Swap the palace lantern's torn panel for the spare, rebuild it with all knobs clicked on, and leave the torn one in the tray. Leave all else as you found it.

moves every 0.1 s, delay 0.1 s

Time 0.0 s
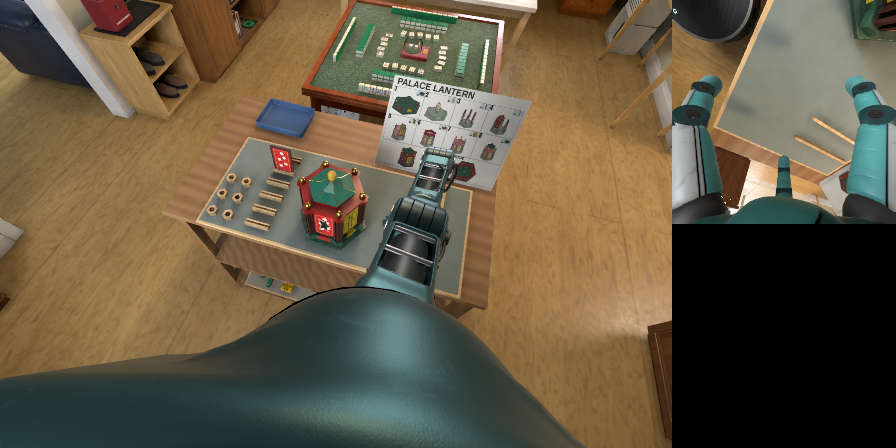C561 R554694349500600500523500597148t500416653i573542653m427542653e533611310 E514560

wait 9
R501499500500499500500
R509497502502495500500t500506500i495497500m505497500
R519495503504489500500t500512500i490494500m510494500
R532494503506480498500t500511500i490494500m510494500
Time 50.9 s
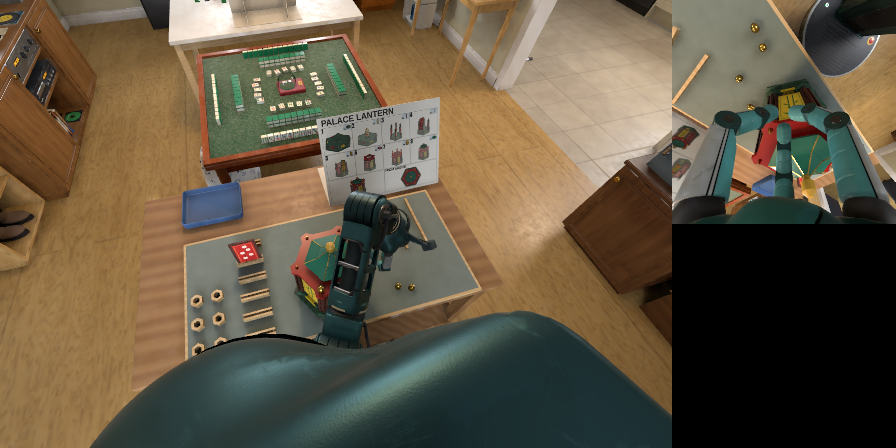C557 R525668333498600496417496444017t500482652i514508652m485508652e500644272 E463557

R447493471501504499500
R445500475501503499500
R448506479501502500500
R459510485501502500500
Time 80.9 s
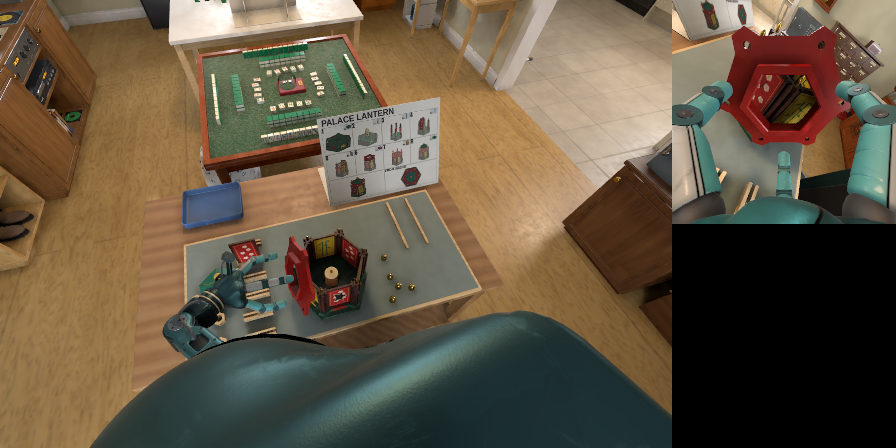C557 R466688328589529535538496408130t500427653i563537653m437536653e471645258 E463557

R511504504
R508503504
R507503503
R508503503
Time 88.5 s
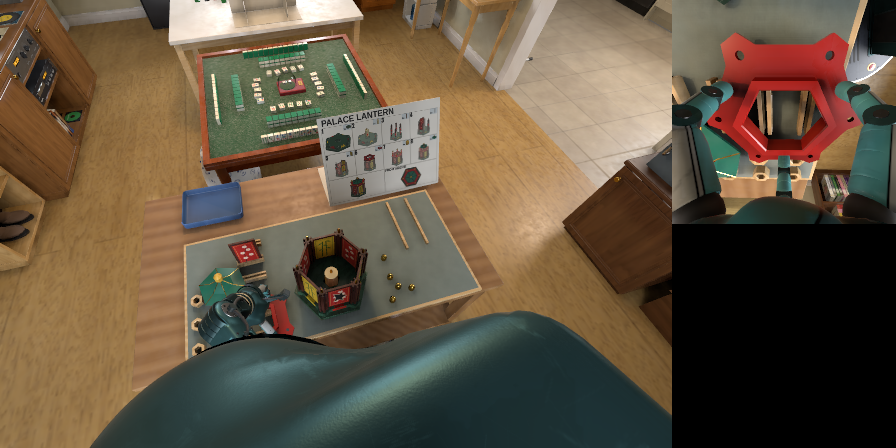C557 R448712309500600500479500402130t500427652i563536653m436537652e491649245 E463557

hold
hold
R500486500
R500473500t500502500i498499500m502499500
R504468501500502499500t500508500i493496500m507496500
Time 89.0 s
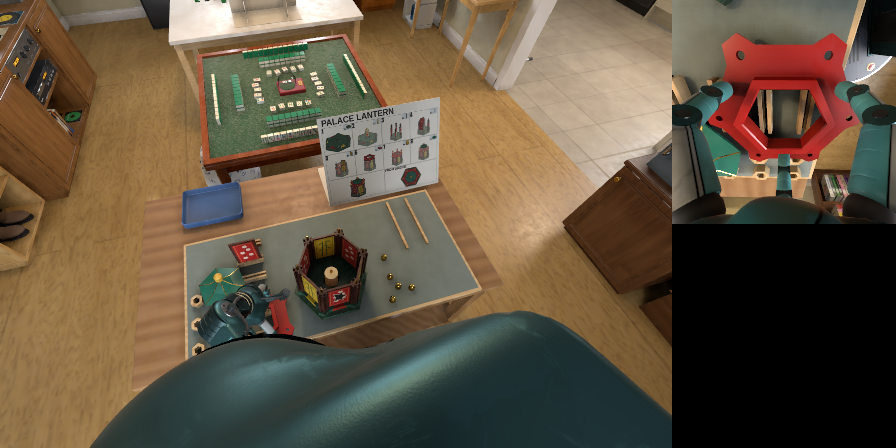C557 R448710309500600500480500402129t500427652i563536653m437536653e491649245 E463557

R508467502500505497500t500511500i490494500m510494500
R511467503500507496500t500510500i490494500m510494500
R514468504500508496500t500507500i490494500m510494500
R517469506500508496500t500504500i490494500m510494500
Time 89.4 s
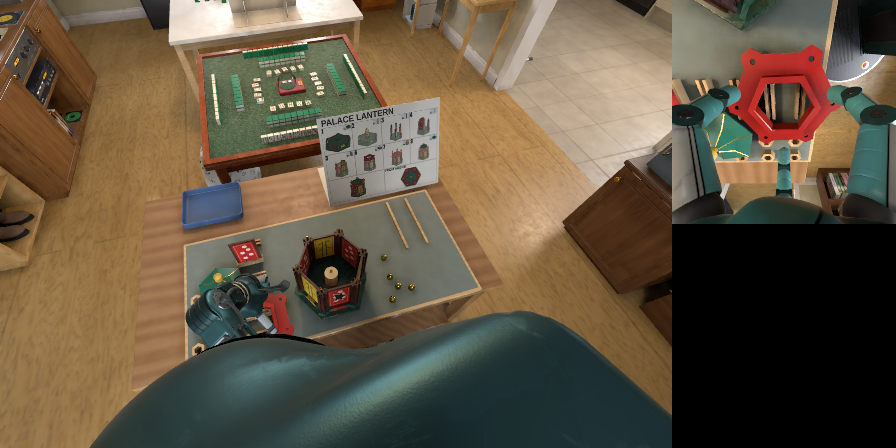C557 R451695310503600500473501404108t500438652i554531653m446531652e490649246 E463557

R519470506500508496500t500505500i490494500m510494500
R522472506501508496500t500506500i490494500m510494500
R522473506501507496500t500508500i490494500m510494500
R524475507501507496500t500509500i490494500m510494500
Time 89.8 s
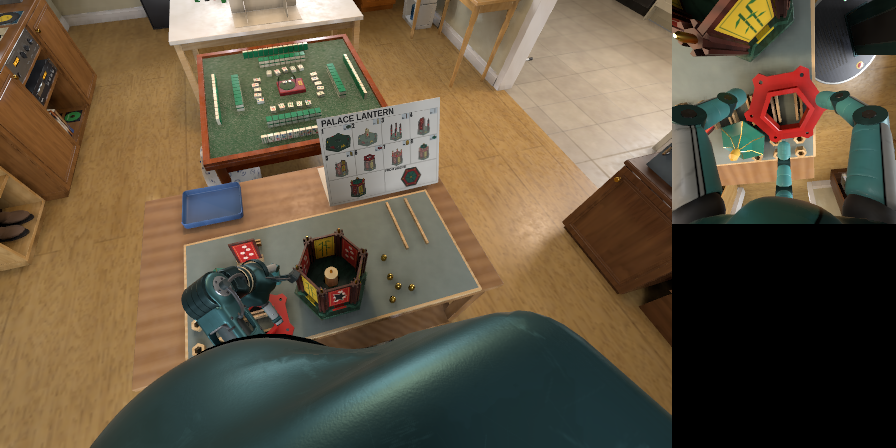C557 R460682312508600501462504408086t500444652i542524653m458524652e489649249 E463557

R526477507502508496500t500510500i489494500m510494500
R528479507502508497500t500512500i489494500m511494500
R529481508502508497500t500512500i489494500m511494500
R531485508502508496500t500512500i489494500m511494500
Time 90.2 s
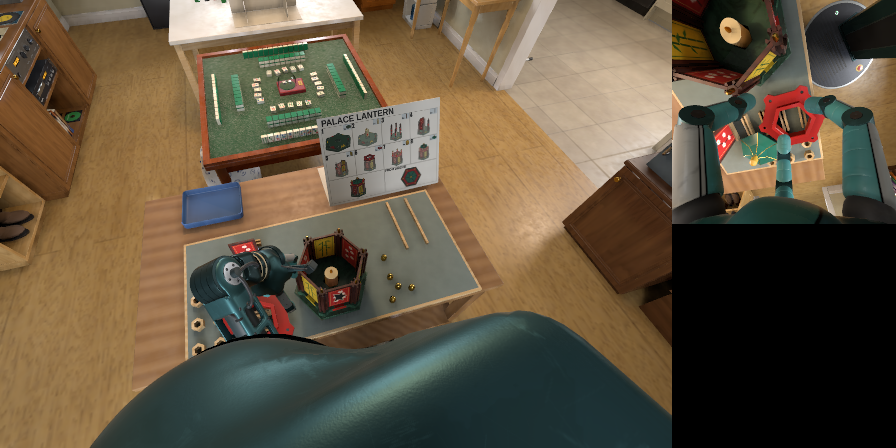C557 R472672315513599502452508413059t500456652i530517653m470518653e488649251 E463557

R532488507503508496500t500512500i495497500m505497500
R533492507503508497500t500512500i495497500m505497500
R534496507503507497500t500511500m503498500
R534502506503507496500t500503499i491495497m508495497
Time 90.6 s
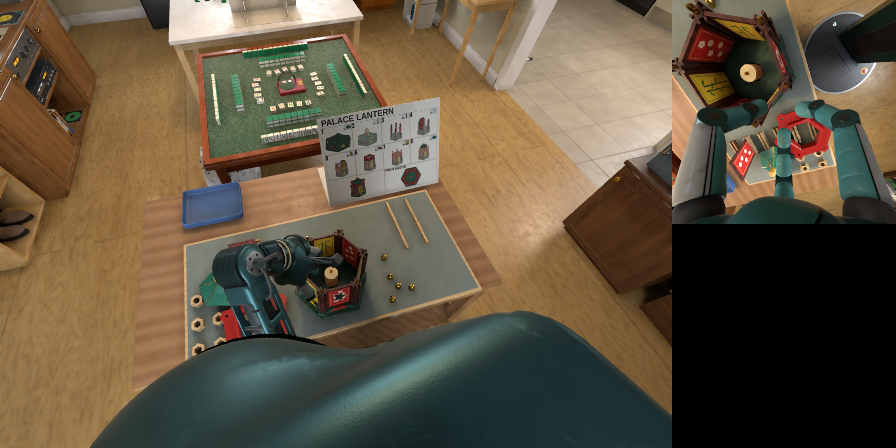C557 R486666319518598504442514420035t500471652i521512653m479512653e489649253 E463557

R533508506504507497500t500501500i499499500m502499500
R526514505503506498500t500502500i497498499m503498499
R518518502502504498500t500509497i492496496m508496496
R509512501t500503500i502501500m498501500
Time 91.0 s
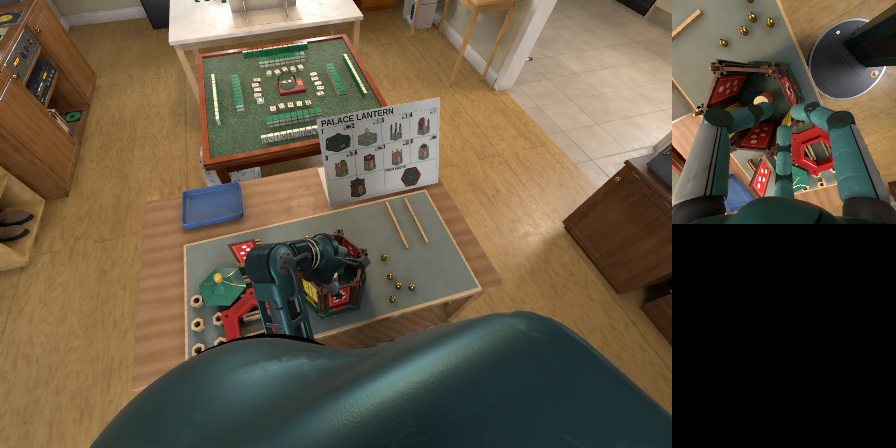C557 R500669321522597506434519427025t500476652i516509652m483510652e491649250 E463557

R502504500501501499500t500500501i504502501
Rm494503503
hold
hold
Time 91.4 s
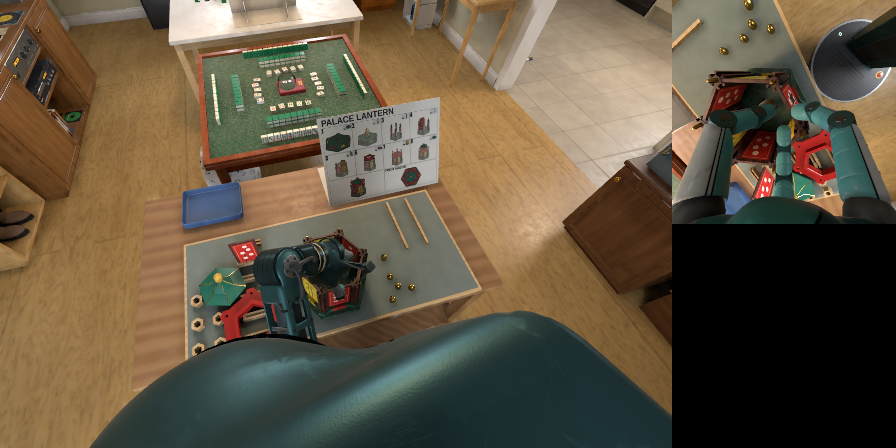C557 R502673322523597507433521429024t500479652i517510652m482510652e492649248 E463557

R500509501
R500517501500501500500
R500521500
R499520500
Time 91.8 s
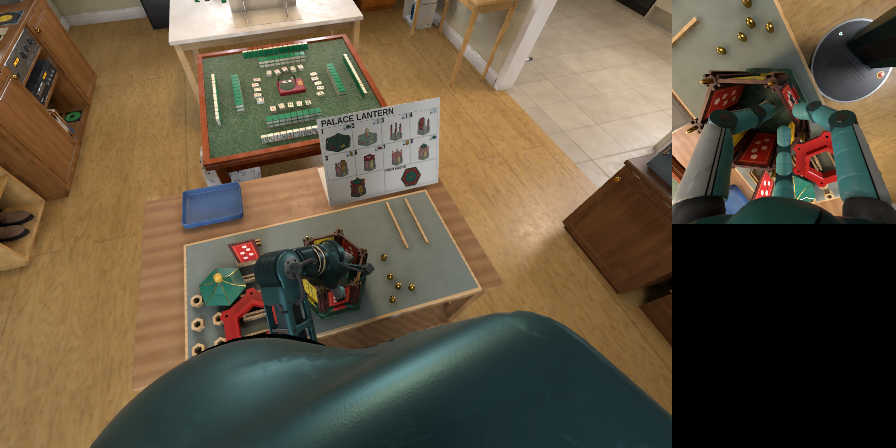C557 R502676322523597507433521429026t500479653i518510652m481511653e492649247 E463557

R499518500
R500514500
R500508500
R500502500
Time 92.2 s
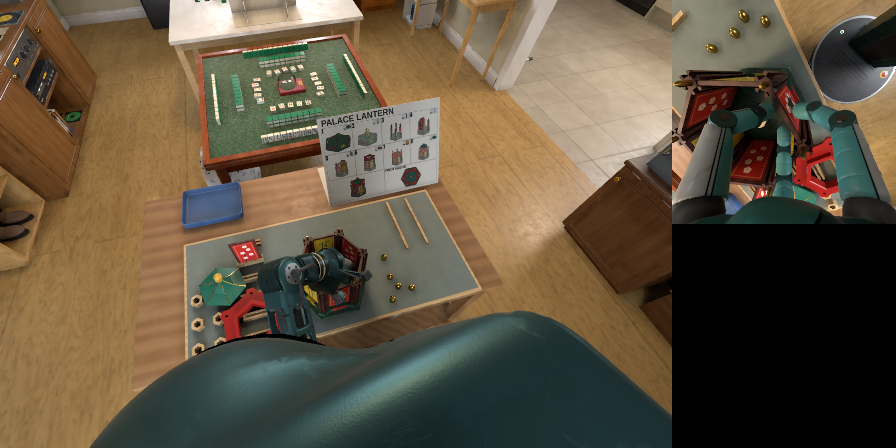C557 R502684322524597506433521429026t500479653i518510652m481511653e493649244 E463557

hold
Rt500503500i499499501m503498500
Rt500505500i497498501m505497500
Rt500505500i496498500
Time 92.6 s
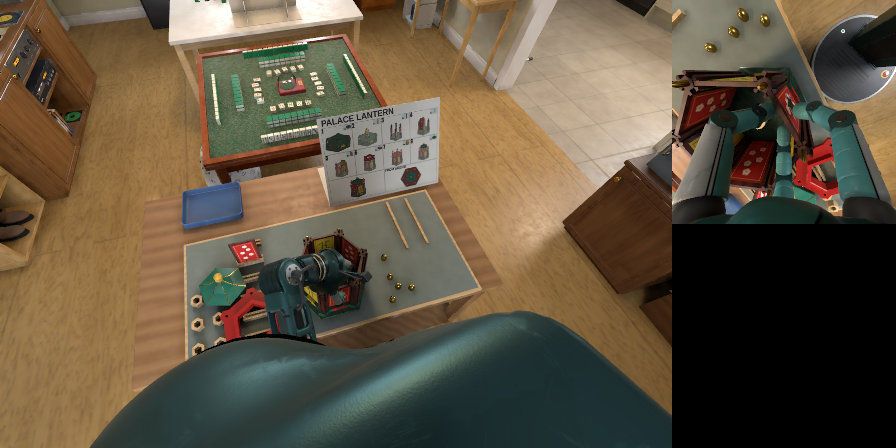C557 R502685322523597507433521429024t500480653i518510653m483510653e493649244 E463557

Rt500505500i495497500m505497500
Rt500505500i495497500m505497500
Rt500505500i495497500m505497500
Rt500505500i495497500m505497500
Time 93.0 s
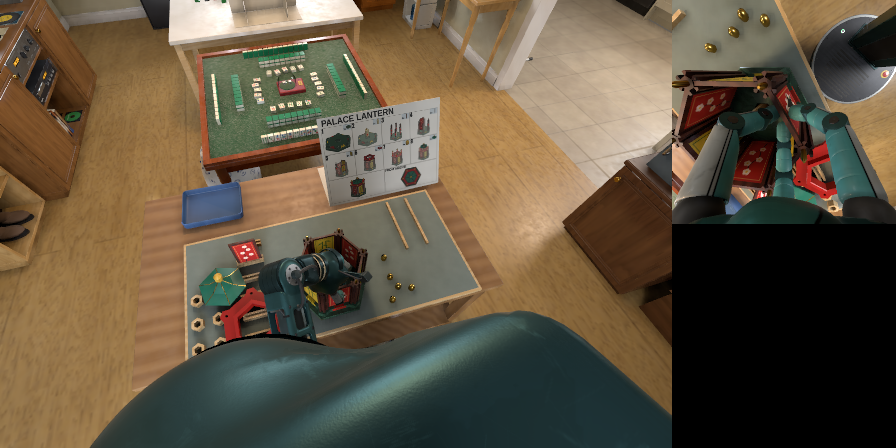C557 R502685322523597507433521429011t500487653i513507653m488507653e493649244 E463557

Rt500505500i499499500m505497500
Rt500506500m501500499
Rt500506499
Rt500506496i489493494m509495495
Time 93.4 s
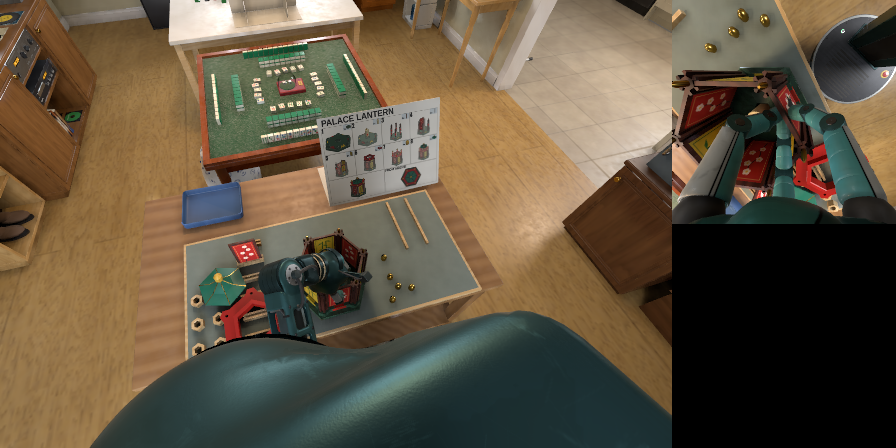C557 R502685322523597507433521429005t500492653i513507654m491505653e493649244 E463557

Rt500510493i481489489m517490490
Rt500514490i475486484m522488486
Ri477487485
hold
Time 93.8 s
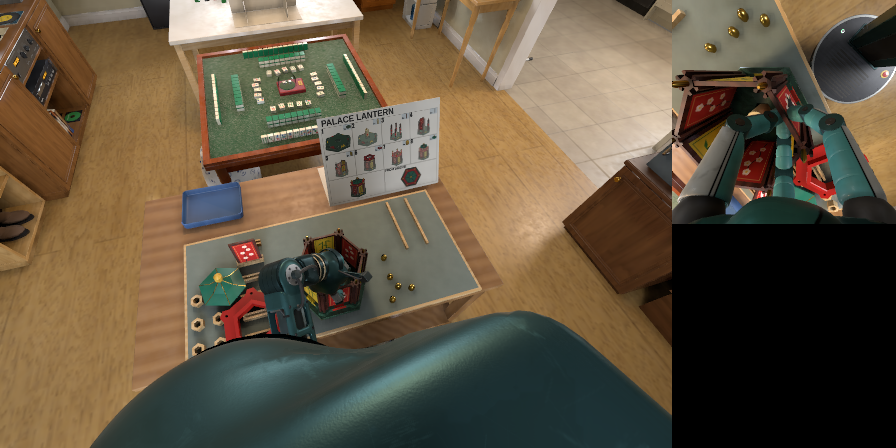C557 R502685322523597507433521429001t500493651i511506653m494503651e493649244 E463557

hold
R500491500
R500480500
R500470501
R500462501
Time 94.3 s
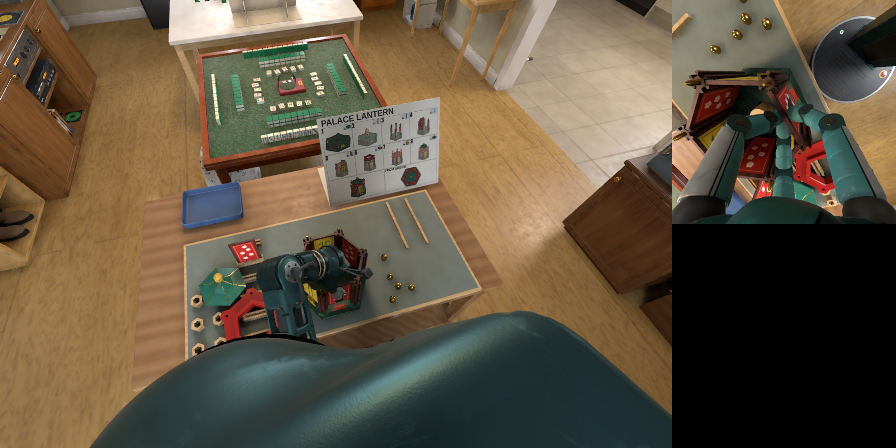C557 R502679322523597507433521429001t500493651i511506653m494503651e493649245 E463557

R500456500
R500452500
R500453500
R499458502500501500500
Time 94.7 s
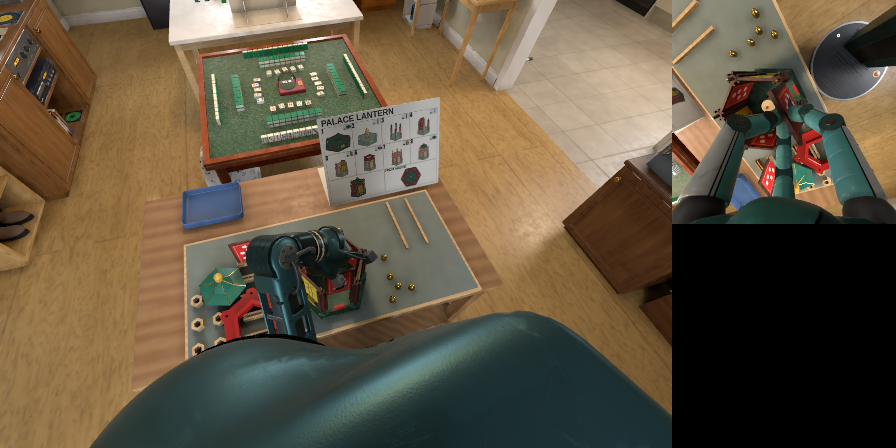C557 R502659322523597507433521429001t500493651i511506653m494503651e490649254 E463557

R495470509503504501500
R488481519508507504500
R479487534515512508500
R472490547520518512500
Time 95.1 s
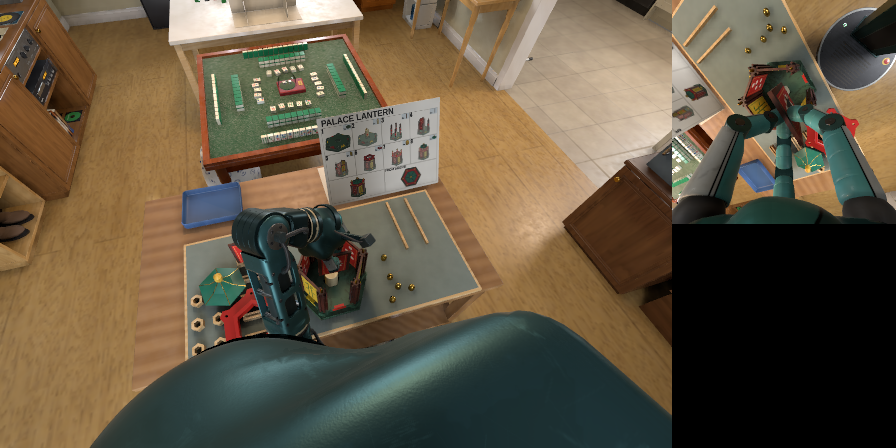C557 R498647328520597514426524437001t500493651i511506653m494503651e487646266 E463557

R468494554521521516500
R467499555520522519500
R468503553518523521500
R469506550516523523500
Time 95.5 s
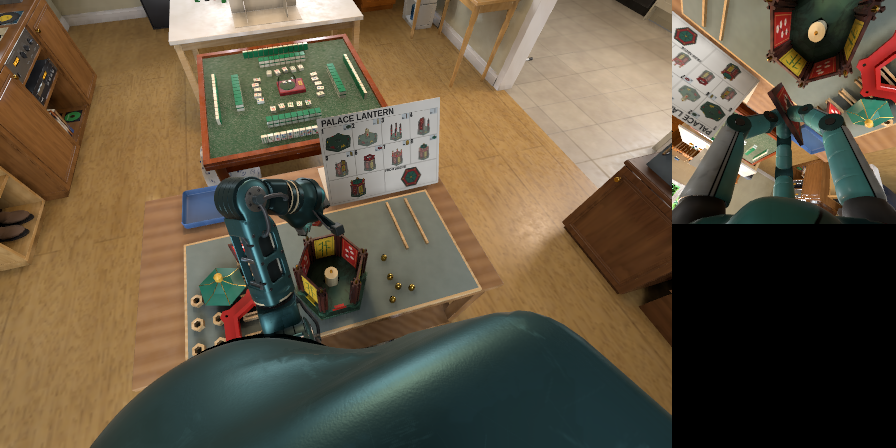C557 R484645352505592539406517471001t500493651i511506653m494503651e481641278 E463557

R470508546513523525500
R469510543511522526500
R469512540508522527500
R469513538505522529500
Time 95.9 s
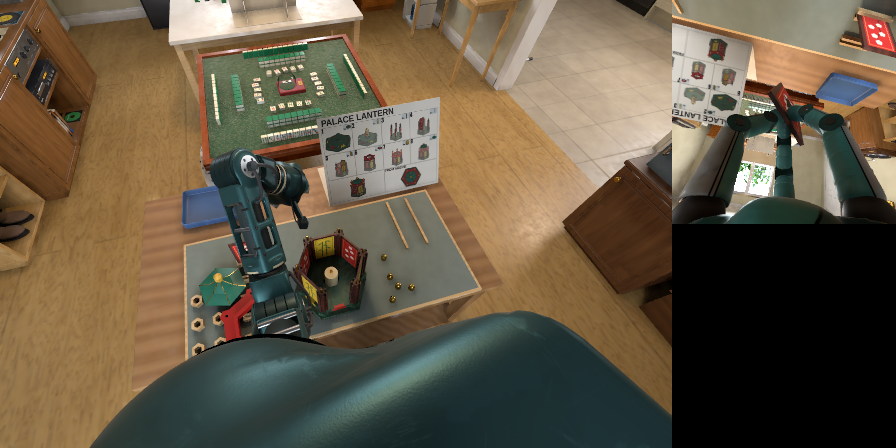C557 R469649373489582556402483505001t500493651i511506653m494503651e477635288 E463557

R469512535503523530500
R468511530501522530500
R467510526498521530500
R466508523496521531500
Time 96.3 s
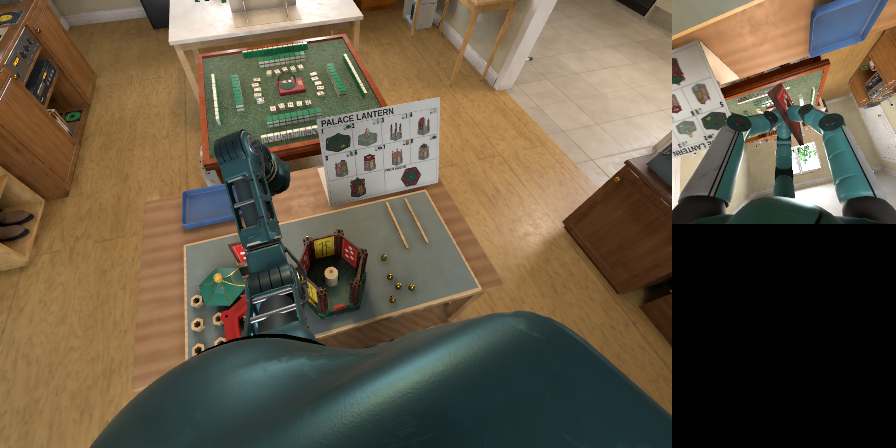C557 R455654387476572565425443535001t500493651i511506653m494503651e475628297 E463557

R465505520495522531500
R464503517494521530500
R463500515493520530500
R462497513492521531500
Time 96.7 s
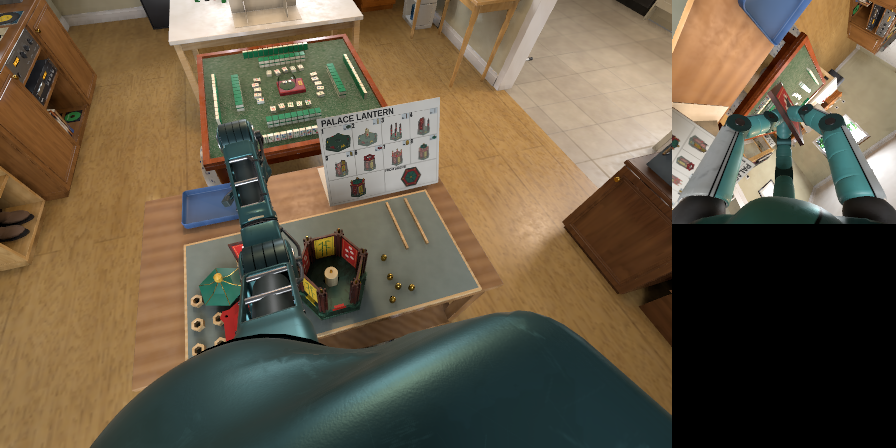C557 R439656396468564569471423558001t500493651i511506653m494503651e473620304 E463557

R460494510491521530500
R458491508491520530500
R456487506491520530500
R456484506491521530500
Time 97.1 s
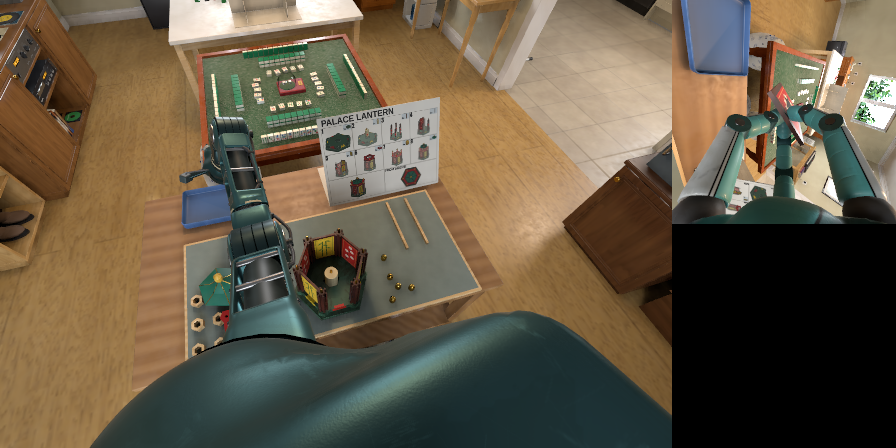C557 R422652401464558573525431568001t500493651i511506653m494503651e470613309 E463557

R454480506491521530500
R454478505492519528500
R461480505494515522500
R472485505497510515500
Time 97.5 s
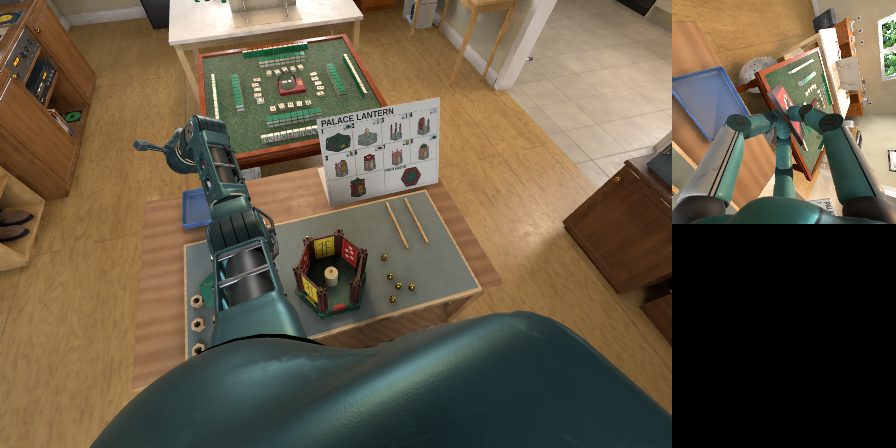C557 R402644404464553576568459561001t500493651i511506653m494503651e464608310 E463557

R485492503499505508500
R496497501
R500499500500500501500
hold
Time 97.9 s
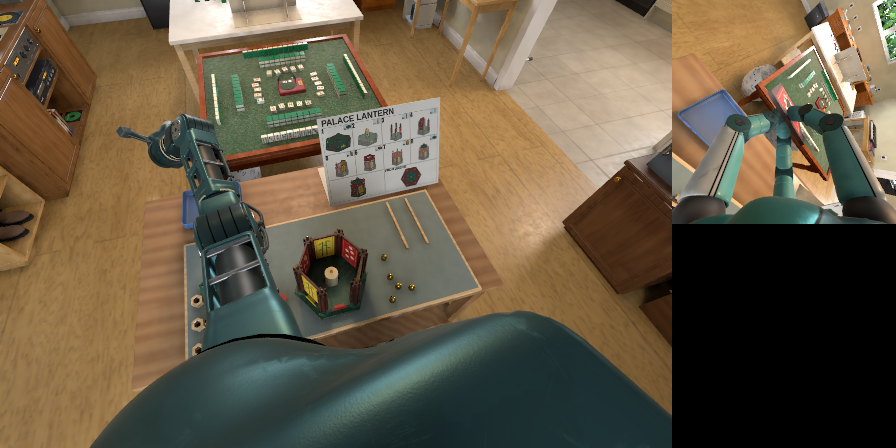C557 R397641405464551578576468556001t500493651i511506653m494503651e460604311 E463557

R500500500
hold
hold
hold
R501501500
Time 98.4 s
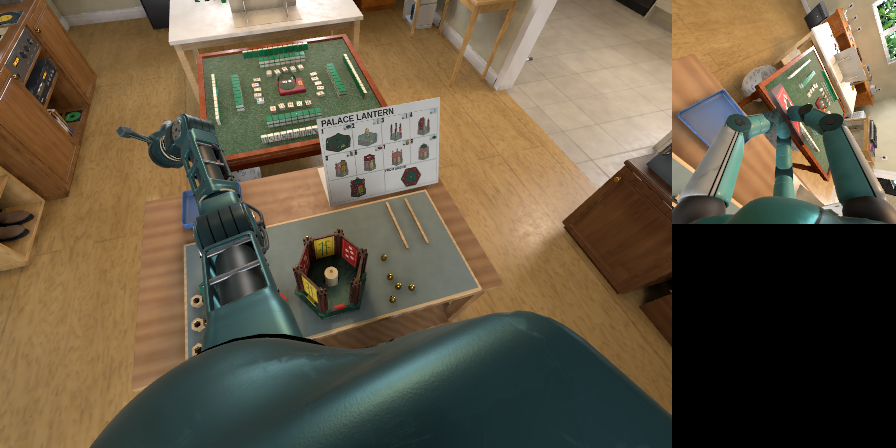C557 R397641405464551578576468556001t500493651i511506653m494503651e460604311 E463557

R501505500e500506500
R500510500e500511500
R499514500e500516500
R499518500e500519500
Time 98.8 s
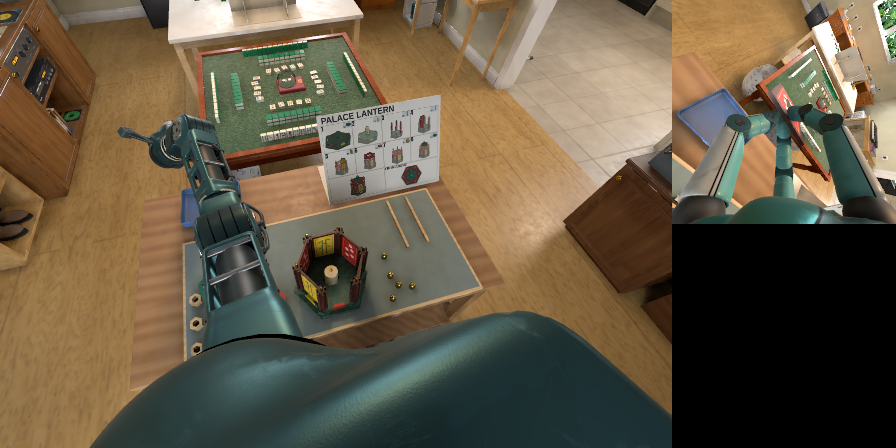C557 R397641405464551578576468556001t500493651i511506653m494503651e460604311 E463557

R500523500e500522500
R500527500e500522500
R500527500e500522500
R500523500e500522500
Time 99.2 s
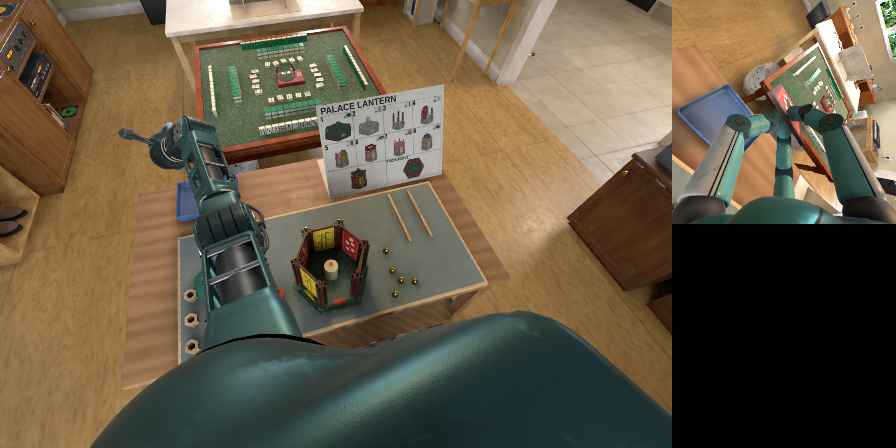C557 R397642405464551578576468556001t500493651i511506653m494503651e460603311 E463557

R500522500e500522500
R500522500e500522500
R500522500e500523500
R500521500e500523499
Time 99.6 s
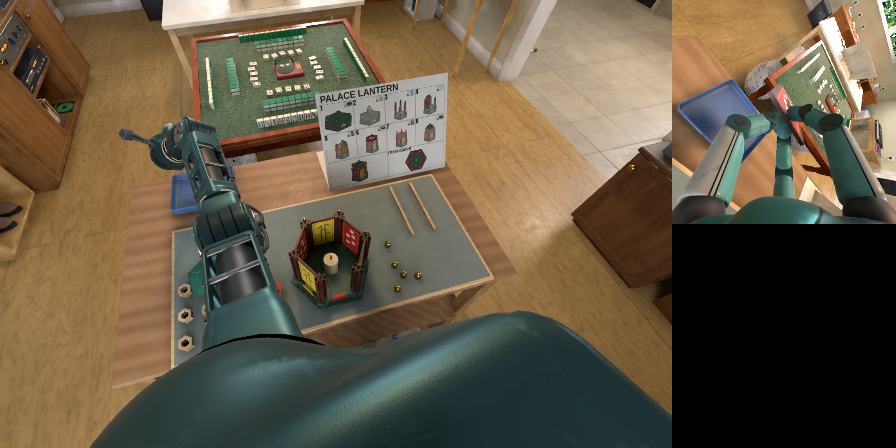C557 R397642405464551578576468556001t500493651i511506653m494503651e460603311 E463557

R500522500e500523499
R500523500e500523500
R500523500e500523500
R500522500e500523500
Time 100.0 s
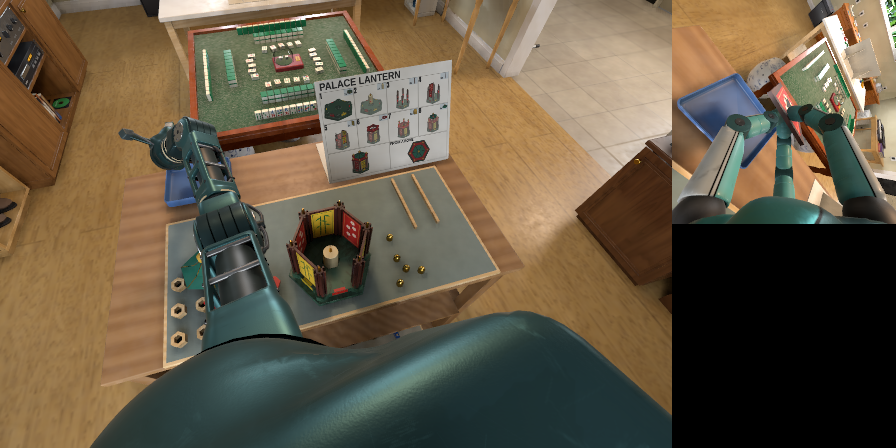C557 R397642405464551578576468556001t500493651i511506653m494503651e460603311 E463557

R500522500e500523500
R500522500e500523500
R500522500e500523499
R500522500e500523500
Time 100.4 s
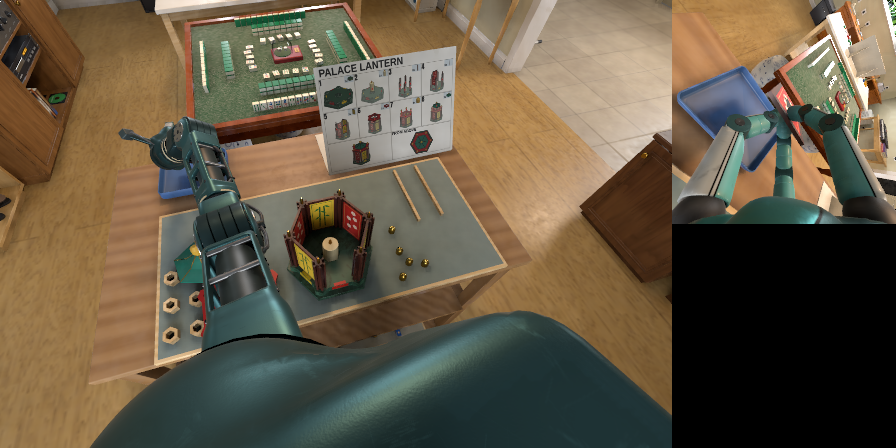C557 R397642405464551578576468556001t500493651i511506653m494503651e460603311 E463557

R500522500e500523499
R500521500e500523499
R500518500e500523499
R500514500e500520499
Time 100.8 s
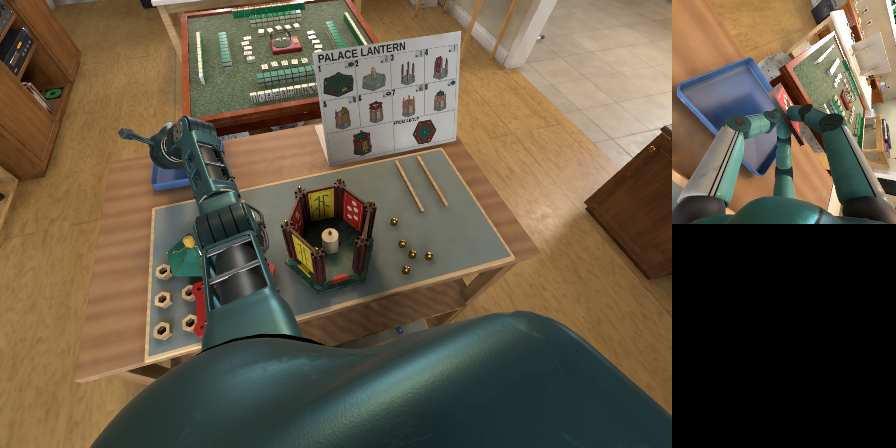C557 R397642405464551578576468556001t500493651i511506653m494503651e460603311 E463557

R500508500e500512499
hold
hold
R500501499
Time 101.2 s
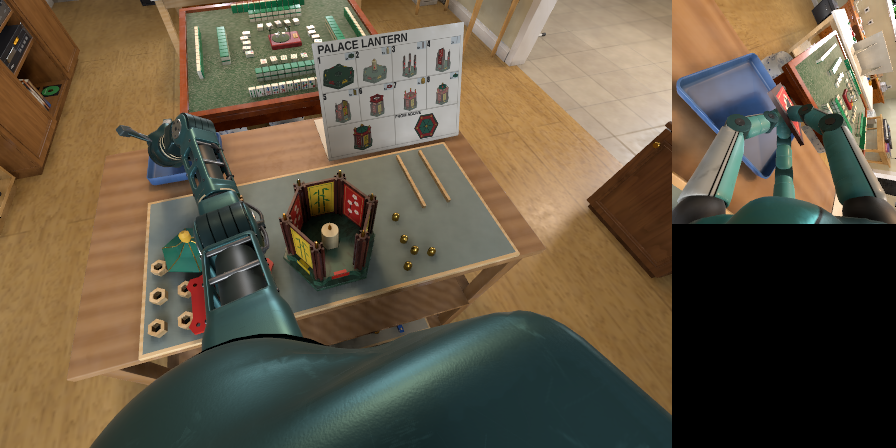C557 R397640405464551578576468556001t500493651i511506653m494503651e460604311 E463557

hold
hold
R501508500500501501500
R503517499501503501500
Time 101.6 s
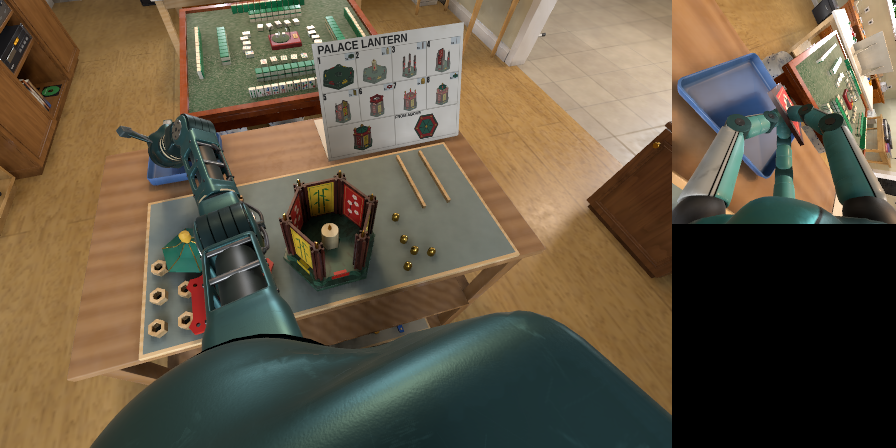C557 R397641405464551578576468556001t500493651i511506653m494503651e460604311 E463557

R503521499501503500500
R502519499501503500500
R501516499500502501500
R501512499m518489487
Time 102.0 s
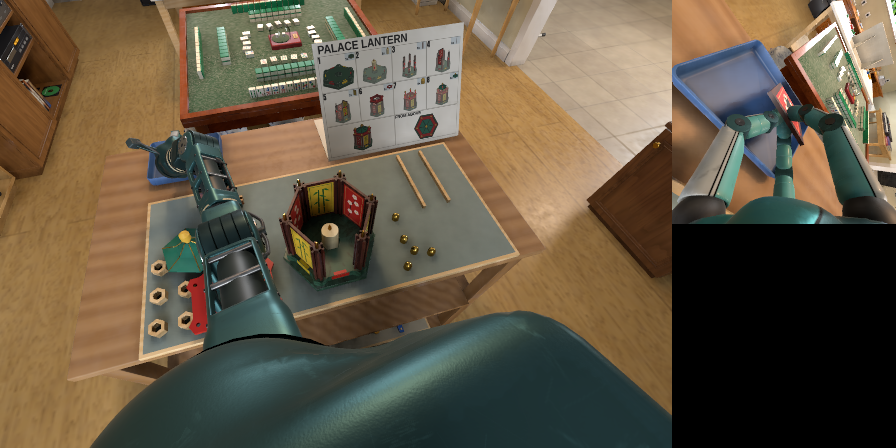C557 R398649405467550580579468553001t500493651i511506653m494503651e460607309 E463557

Rt500507495i484491489m512493491
Rt500496499i496498496m499500498
R500500500t500489501i505503499m490506501
Rt500489502i506503500m488507502
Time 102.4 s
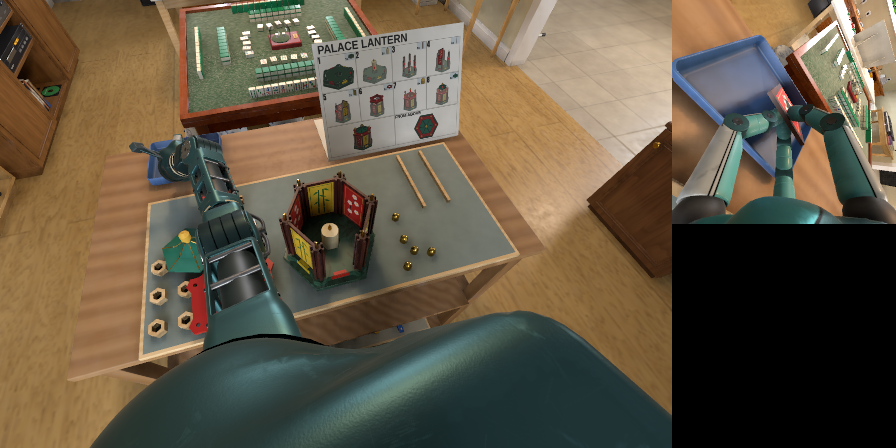C557 R398651405467550580579469553004t500491651i512507652m493504651e460607309 E463557

Rt500490502i506503500m488507502
Rt500496501i503502501m494503501
Rt500499500m499501500
Rm501499500
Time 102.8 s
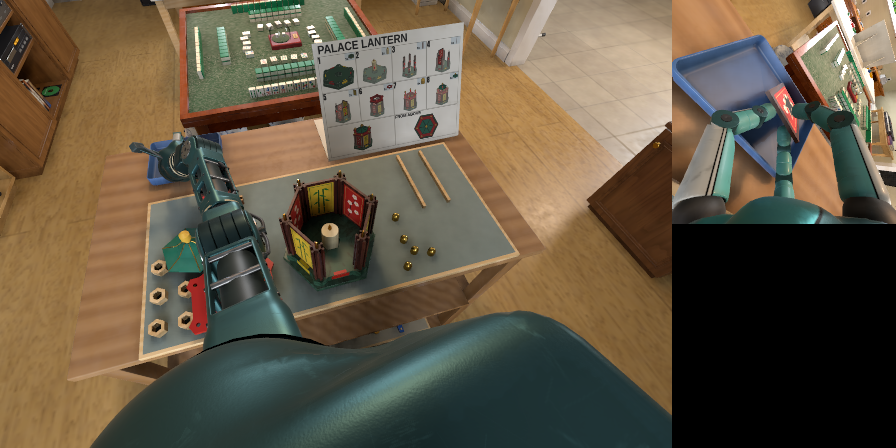C557 R398651405466550580579469553024t500480653i518510653m483510652e460607309 E463557

Ri499500500
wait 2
R500498498
R500496495
R500496492
R501494491
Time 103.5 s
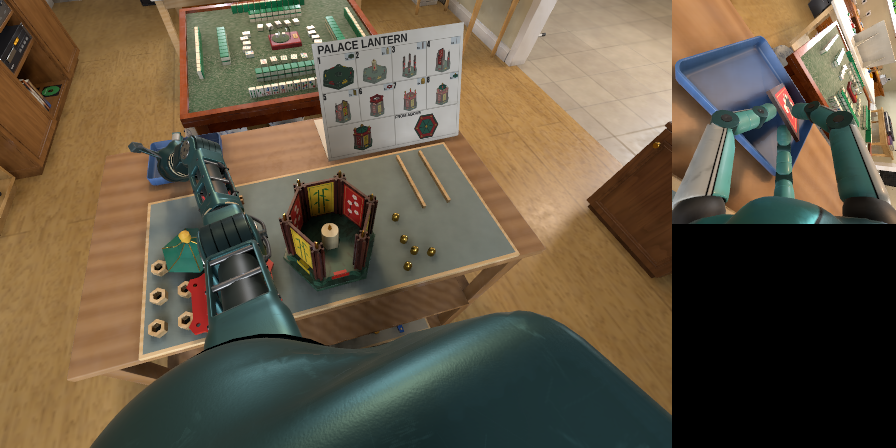C557 R398651403466550580579469553023t500480653i517510653m483510652e461609308 E463557

R502493490
R502493489
R501493489
R501493490
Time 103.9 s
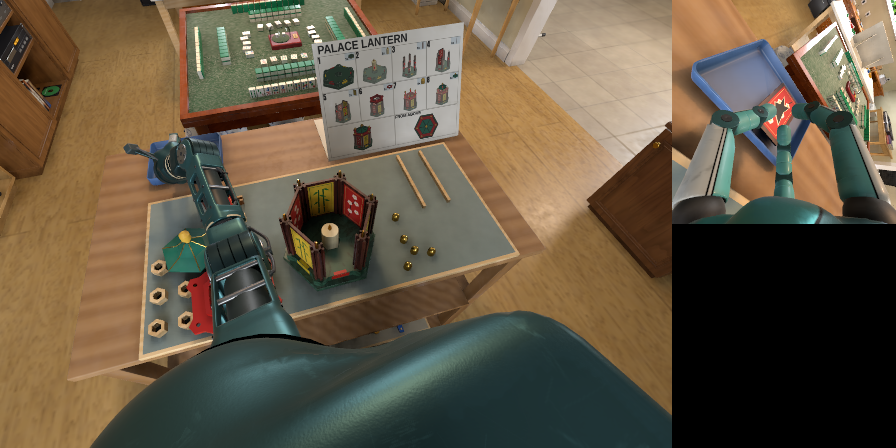C557 R399648399467550580579469553023t500480653i517510653m483510652e462616304 E463557

R501495494
hold
hold
hold
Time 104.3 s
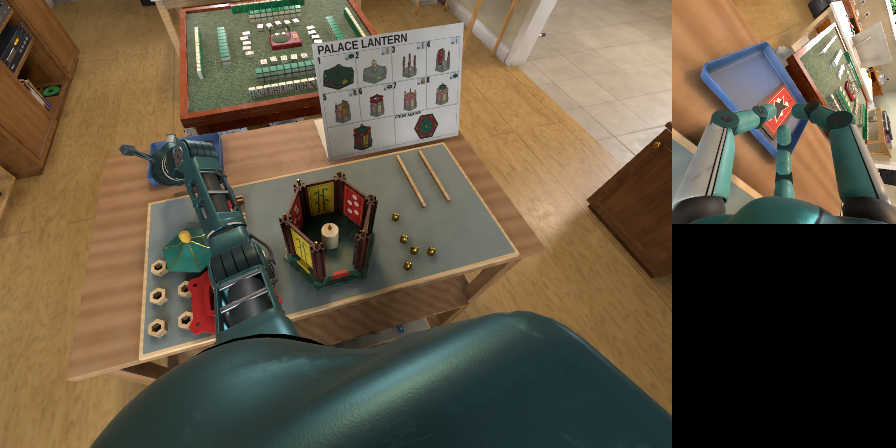C557 R399646396467550580579469553023t500480653i517510653m483510652e463618301 E463557

hold
hold
R500498500e500496500
R500493500e500492500
R500488500e500487500
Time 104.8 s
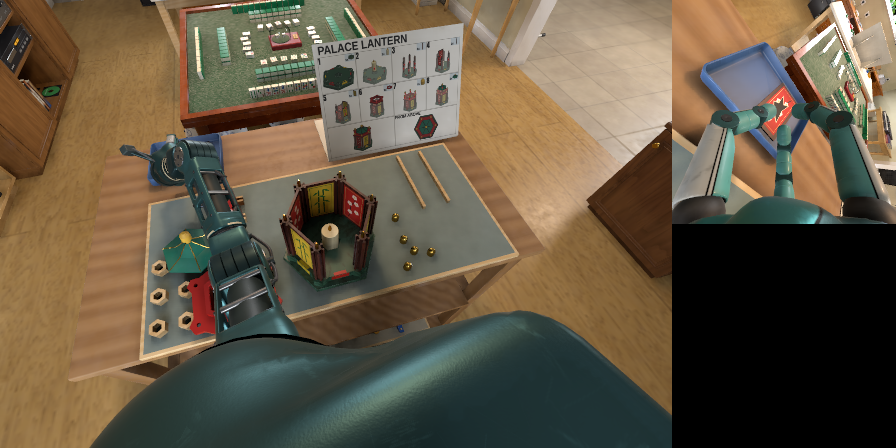C557 R399646396466550580579469553023t500480653i517510653m483510652e463619301 E463557

R500483500e500483500
R500479500e500480500
R500475500e500479500
R500474500e500479500
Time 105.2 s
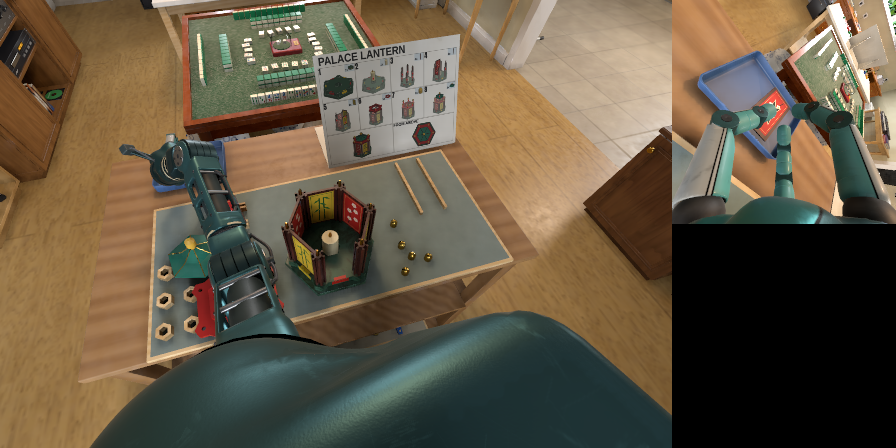C557 R399645397466550580579469553023t500480653i517510653m483510652e463619302 E463557

R500477500e500479500
R500480500e500479500
R500481500e500479500
R500480500e500479500
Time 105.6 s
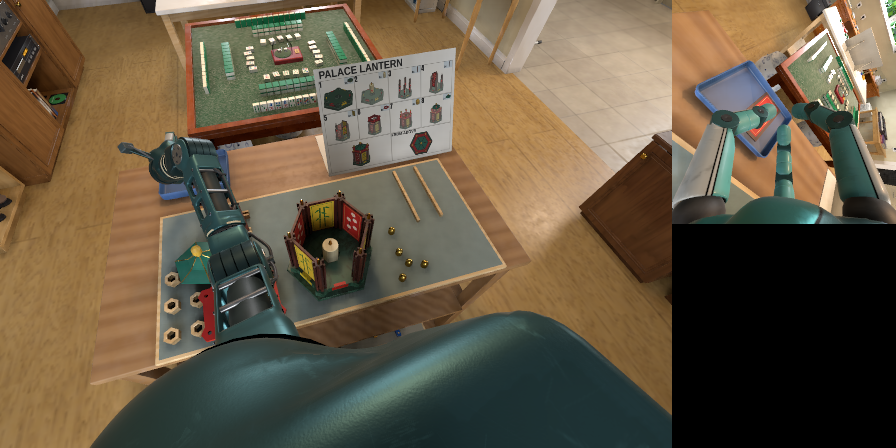C557 R399644397467550580579469553023t500480653i517510653m483510652e463619302 E463557

R500478499e500479500
R500478499e500479500
R500479500e500479500
R500480500e500479500
